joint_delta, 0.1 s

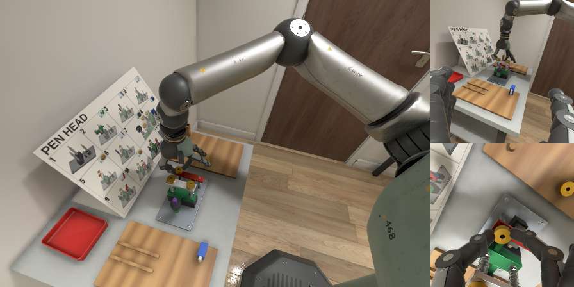R joints 111 23 -119 79 -72 22 -73, 619 -175 90, 1 0 -100, -78 -62 -1, 18, tips 0 -19 145, 23 97 134, 0 17 146, -23 97 134. L joints -21 59 37 112 -58 50 143, 445 313 225, 34 -94 -7, -94 -35 6, 126, tips 0 76 145, 23 -74 147, 0 -74 147, -23 -74 147. Torso joints 641. Base. Camera 435 167 642, 14 -65 -74, -96 -27 7

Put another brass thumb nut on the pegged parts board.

R502500501501498501500485t500512496i500493505m500482492r500493505 B500500500
